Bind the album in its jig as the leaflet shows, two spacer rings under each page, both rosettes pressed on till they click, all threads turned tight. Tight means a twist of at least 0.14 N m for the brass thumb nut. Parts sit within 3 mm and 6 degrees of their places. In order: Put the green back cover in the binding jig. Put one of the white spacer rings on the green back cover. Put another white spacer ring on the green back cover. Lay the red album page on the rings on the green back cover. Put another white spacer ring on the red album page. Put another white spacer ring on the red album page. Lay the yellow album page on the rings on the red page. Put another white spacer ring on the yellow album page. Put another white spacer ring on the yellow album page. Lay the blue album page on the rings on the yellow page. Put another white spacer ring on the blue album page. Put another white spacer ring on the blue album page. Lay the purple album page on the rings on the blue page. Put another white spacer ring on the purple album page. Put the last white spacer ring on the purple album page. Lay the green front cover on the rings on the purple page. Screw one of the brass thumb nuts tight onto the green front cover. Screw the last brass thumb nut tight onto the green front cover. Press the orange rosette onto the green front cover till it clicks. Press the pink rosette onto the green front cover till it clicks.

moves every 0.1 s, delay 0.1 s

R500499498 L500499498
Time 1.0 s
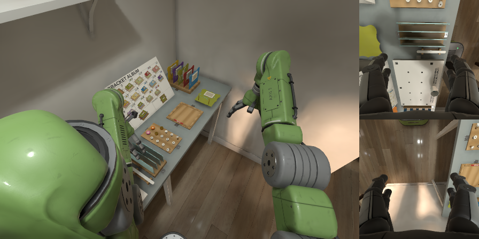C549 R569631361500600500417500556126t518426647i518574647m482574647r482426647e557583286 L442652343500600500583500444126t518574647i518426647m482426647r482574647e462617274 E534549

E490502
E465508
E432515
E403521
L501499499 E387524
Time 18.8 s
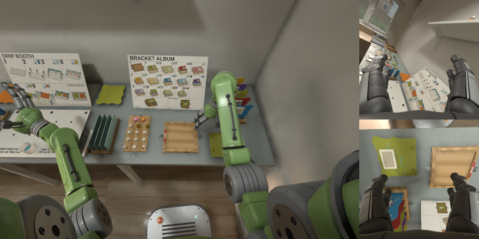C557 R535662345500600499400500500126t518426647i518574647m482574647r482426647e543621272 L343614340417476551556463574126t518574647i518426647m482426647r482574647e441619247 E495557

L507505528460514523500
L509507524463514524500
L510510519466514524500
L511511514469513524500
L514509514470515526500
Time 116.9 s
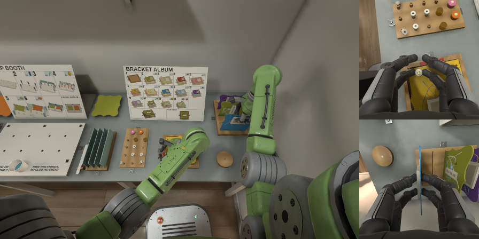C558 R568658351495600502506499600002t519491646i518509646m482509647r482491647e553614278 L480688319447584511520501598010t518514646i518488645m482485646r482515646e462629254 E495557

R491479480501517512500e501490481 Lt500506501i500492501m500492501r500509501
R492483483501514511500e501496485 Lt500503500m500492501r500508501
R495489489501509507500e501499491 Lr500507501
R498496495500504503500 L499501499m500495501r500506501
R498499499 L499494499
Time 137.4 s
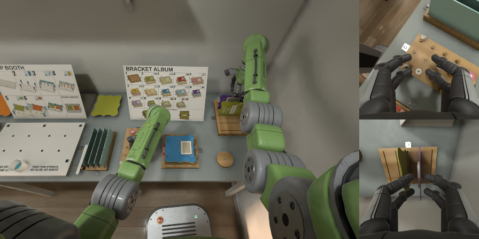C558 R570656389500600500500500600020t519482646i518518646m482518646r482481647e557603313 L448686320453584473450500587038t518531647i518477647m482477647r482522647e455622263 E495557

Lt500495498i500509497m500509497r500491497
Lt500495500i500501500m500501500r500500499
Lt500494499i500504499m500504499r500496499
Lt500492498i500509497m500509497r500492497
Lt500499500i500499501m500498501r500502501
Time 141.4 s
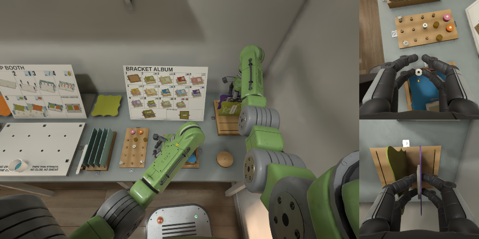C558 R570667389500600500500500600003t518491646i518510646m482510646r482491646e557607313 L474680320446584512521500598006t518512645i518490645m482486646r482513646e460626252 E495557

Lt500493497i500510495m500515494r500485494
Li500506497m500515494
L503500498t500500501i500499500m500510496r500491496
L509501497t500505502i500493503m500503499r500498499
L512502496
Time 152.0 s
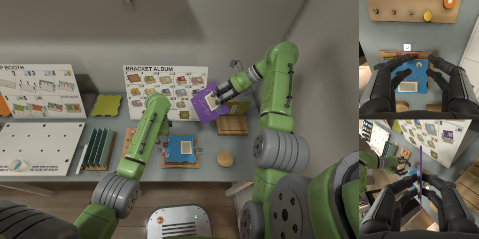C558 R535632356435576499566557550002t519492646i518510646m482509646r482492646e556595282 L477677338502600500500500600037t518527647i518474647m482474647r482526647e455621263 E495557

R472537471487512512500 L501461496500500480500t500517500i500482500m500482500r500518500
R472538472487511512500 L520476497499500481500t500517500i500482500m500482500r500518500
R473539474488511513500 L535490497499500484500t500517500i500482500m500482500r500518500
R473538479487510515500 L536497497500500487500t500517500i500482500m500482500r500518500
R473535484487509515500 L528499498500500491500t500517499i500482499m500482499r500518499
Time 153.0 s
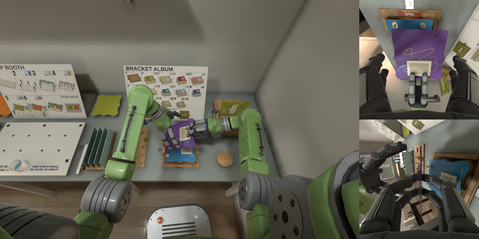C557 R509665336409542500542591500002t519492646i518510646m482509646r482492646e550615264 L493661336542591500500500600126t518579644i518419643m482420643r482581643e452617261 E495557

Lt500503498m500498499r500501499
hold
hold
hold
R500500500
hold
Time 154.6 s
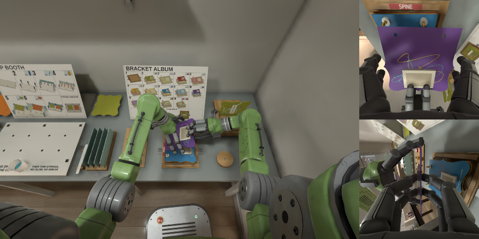C557 R509665336409542500542591500002t519492646i518510646m482509646r482492646e550615265 L498672337544590499501501600126t518584640i518415641m482416641r482584641e453622262 E495557

Lt500496502i500504502m500504502r500497502
Lt500490505i500510505m500509505r500491505
Lt500488506i500513506m500512506r500488506
Lt500491504i500511504m500511504r500488504
Lt500494502i500508502m500509502r500491502
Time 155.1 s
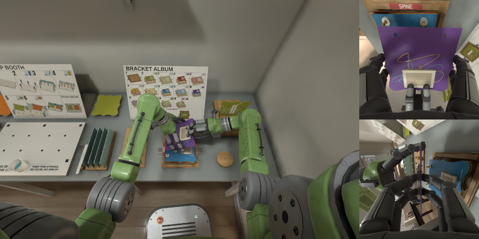C557 R509665336409542500542591500002t519492646i518510646m482509646r482492646e550615265 L498672337544590499501501600126t518574646i518425645m482425645r482575645e453622262 E495557

Lt500504498i500508503m500501501r500498501
Lt500499500i500515505m500508504r500491504
Lt500493502i500522506m500515505r500483506
Lt500491503i500520505
Li500519505r500482506
Lm500512504
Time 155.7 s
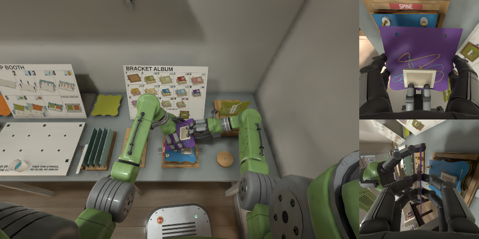C557 R509665337409542500542591500002t519492646i518510646m482509646r482492646e550615265 L498672336544590499501501600126t518575645i518428646m482428646r482575646e453622262 E495557

hold
Lr500482505
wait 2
Rt500510495i500483492m500483492r500516492
Rt500501500i500499500m500499500r500501500
Rt500499500i500501500m500501500r500499500
Rt500499500i500501500m500501500r500499500
Rt500498499i500501499m500501499r500499499
Rt500498499i500502499m500502499r500498499
Rt500493500i500507500m500506500r500493500
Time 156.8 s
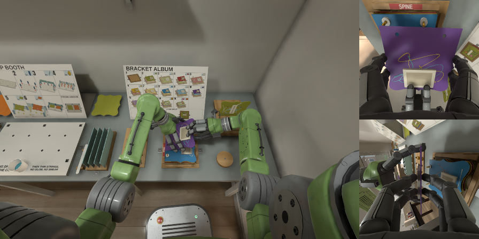C557 R509665336409542500542591500007t519489646i518513646m482512647r482489646e550615265 L498672337544590499501501600126t518575645i518428646m482427647r482575646e453622262 E495557

Rm500506500 Lt500491503i500518505
Ri500504501
Ri500501500m500501500
R506496499
R518490499i500499500e504504501 Le500499501
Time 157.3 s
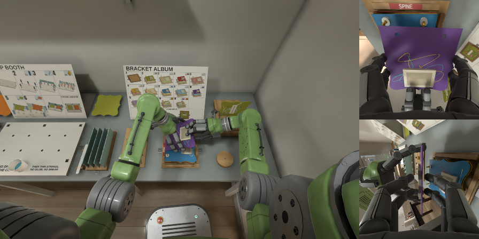C557 R509665336409542500542591500020t519483646i518519647m482518646r482483647e550615265 L498672337544590499501501600126t518575645i518428646m482427647r482574646e453622262 E495557

R528485501502499497500e506505502 Le500498501
R534482504505496493500e507498507
R534480508509494490500e508494512 L501501497500500503500e500498501
R532480511511493486500 L503507494500500508500
R526483511511493486500 L506511491500500513500t500491503m500511503
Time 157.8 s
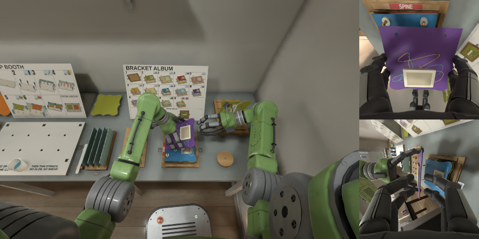C557 R524657338413550500550586509019t519482646i518518646m482518646r482482647e553614267 L498671336543590499501501600126t518575645i518428646m482427647r482574646e453620262 E495557

R519487508509494488500 L509513488501500517500
R512491504505496493500 L510515486501500519500
R505495501502498497500 L510515486501500519500
L508513488501500516500
L506510491500500512500
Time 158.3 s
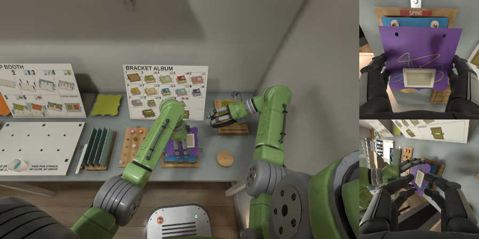C557 R534651343423564500562575524019t519482646i518518646m482518646r482482647e555610270 L502679331513599500501500600126t518574645i518428646m482427646r482574646e459620261 E495557

L503506495500500508500
L501502497
hold
hold
hold
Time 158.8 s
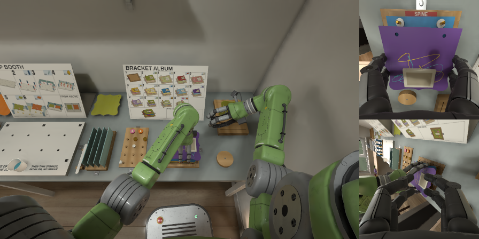C557 R534651343423564500562574524019t519482646i518518646m482518646r482482647e555610270 L504682328500600500500500600126t518574645i518428646m482427646r482574646e463620262 E495557

hold
L494501499t500490503i500518504e498495499
L489502500500499500500e495496498
L488502500e495500497
L489503499500499500500
L493501499
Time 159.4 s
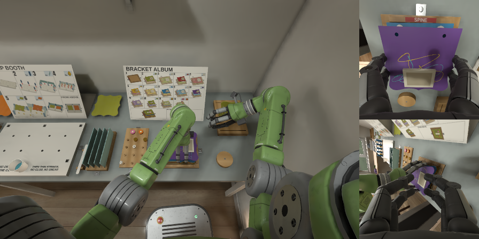C557 R534653343423564500562575524019t519482646i518518646m482518646r482482647e555611270 L500684328500600500500500600126t518574645i518428646m482427646r482574646e461620261 E495557

hold
hold
hold
L499502499
L499505499501500499500
L500506499
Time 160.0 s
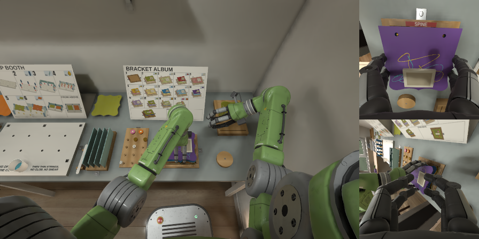C557 R534653343423564500562574524019t519482646i518518646m482518646r482482647e555611270 L498686328500600500499500600126t518574645i518428646m482427646r482574646e460621261 E495557

L500505499
hold
hold
hold
R508496501503496494500 L499502499t500495502i500509503m500505502r500491503
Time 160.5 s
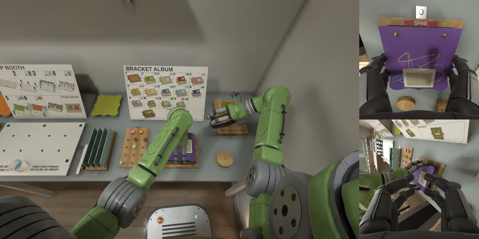C557 R534653343423564500562574524019t519482646i518518646m482518646r482482647e555611270 L499688328501600501499499600126t518574645i518428646m482427646r482574646e460622261 E495557

R517493504506493489500 L499505499t500499500i500500501m500500501r500500501
R523490506509490485500 Lt500501500i500499500m500499500r500501500
R526489506510488483500 Lt500502500i500499500m500499500r500501499
R525489509510486483500 Lt500502500i500499500m500499499r500502499
R522492511510484484500 Lt500503499i500498500m500498499r500503499
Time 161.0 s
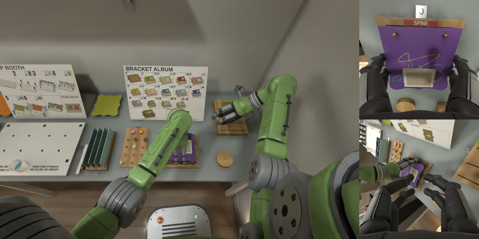C557 R544650345438578499571557542019t519482646i518518646m482518646r482482647e556607273 L499689328501600501499499600126t518576645i518425646m482425646r482576646e460622260 E495557

R518496515508481486500 Lt500507496i500493496m500493496r500507496
R515498518507479488500 L499497499t500507496i500492496m500492496r500506496
R514499520507479489500e502493525 L499486500t500504497i500494496m500494496
R513500519507479489500e501492522 L497474500500499500500t500490505i500505503m500505503r500495503
R513500518506479489500e499494521 L484475499498494504500t500483506i500512505m500512505r500488506e499492502
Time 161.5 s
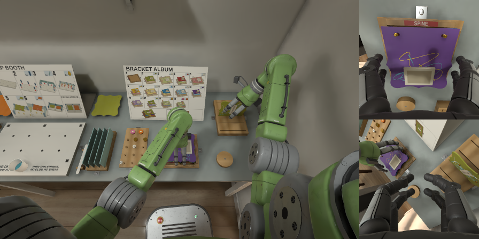C558 R555649354460591494561532573019t519482646i518518646m482518646r482482647e558604285 L499687328501600501499499600126t518584641i518417642m482417642r482583641e460621260 E495557

R513500518507479489500e499497519 L469483499496489510500t500486504i500513504m500513504r500488504e499494505
R513499518507479489500 L456490501495484514500t500494501i500512502m500512502r500488502e499491509
R513499519507479488500e497498515 L448495502495481516500t500501500i500511501m500511501r500489501e500494507
R513501519507479488500 L444498501494480518500t500501500i500512500m500512500r500488500e497491514
R513500519507479489500 L443498501494479518500t500498500i500511500m500511500r500488500e498487518
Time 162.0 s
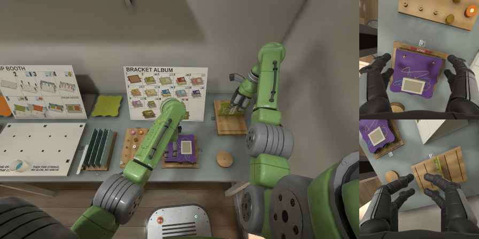C557 R563650365482598493531513594019t519482646i518518646m482518646r482482647e557602295 L481679329484599493476503597117t518568647i518435647m482435647r482566647e459618263 E495557

R512503519507480490500 L444499502494480518500t500492500i500511500m500511500r500489500
R510507519506483491500 L444503501494481517500t500489500i500511500m500512500r500488500
R506513518504490494500 L446510502494484514500t500489500i500511500m500511500r500488500
R502517516 L450518502495488510500t500490500i500511500m500511500r500488500
R500512509 L460518502496492507500t500491500i500512500m500512500r500488500
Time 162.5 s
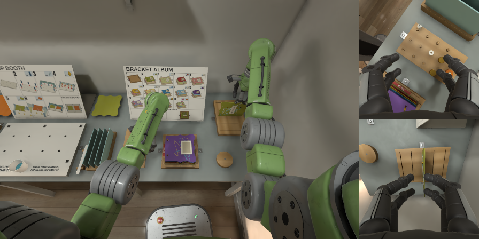C558 R570654377500600499500501600019t519482646i518518646m482518646r482482647e556607304 L448681330461588471441501581085t518555647i518454647m482454647r482545647e455614274 E495557

L471515501498495505500t500491500i500512500m500512500r500488500
R499499498501500500500 L484508499499497503500t500490500i500512500m500512500r500488500
Lt500490500i500512500m500512500r500488500
Lt500490500i500512500m500512500r500488500
Lt500488500i500506500m500506500r500495500
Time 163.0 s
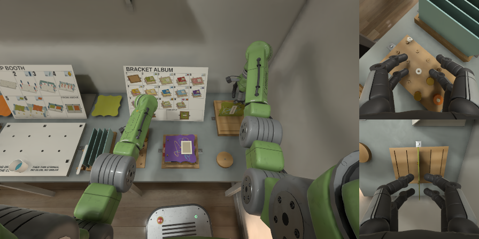C558 R570656378500600500499500600019t519482646i518518646m482518646r482482647e557608303 L438686330459584464436501576055t518541647i518470647m482470647r482529647e453616277 E495557

Lt500488500i500506500m500506500r500494500
Lt500487500
L499500500t500497499i500505499m500505499r500495499
Lt500495498i500510497m500510497r500490497
Lt500498500i500501500m500501500r500499500
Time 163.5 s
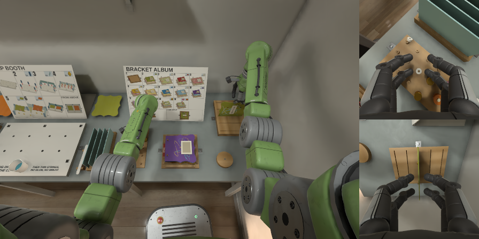C558 R570656378500600500500500600019t519482646i518518646m482518646r482482647e556608304 L438687330459584465436500577028t518524647i518480647m482480647r482520647e453616277 E495557

Lt500494499i500504499m500504499r500496499
Lt500491498i500509497m500508497r500492497
Lt500501501i500497501m500497501r500503501
R499503499 L500503499t500502501i500493502m500493502r500507502
R499511498 L499508499
